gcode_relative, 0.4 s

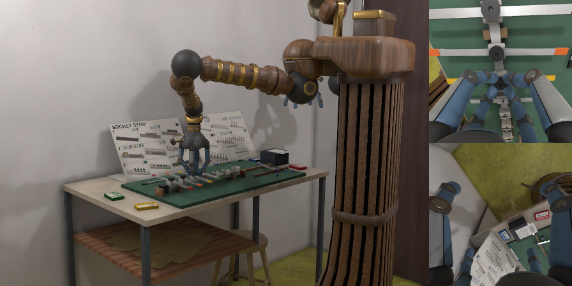R 450 -677 317, 0 0 -100, 0 100 0, 195, tips 0 -110 179, 109 0 179, 0 109 179, -109 0 179. L 564 261 90, 0 0 -100, 91 41 0, 20, tips 0 20 177, 20 0 178, 0 -20 178, -20 0 178. Base. Camera -611 1918 573, 53 -83 -17, -84 -54 0

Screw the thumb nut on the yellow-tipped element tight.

T2 G91 G1 X0.2 Y0.1 Z0.7 A0.1 B0.3 C-40.8 S5.2
T2 M100 (index) 1.5 0.3 1.1
T2 M100 (middle) 0.8 -1.5 1.0
T2 M100 (ring) -1.4 -0.6 1.4
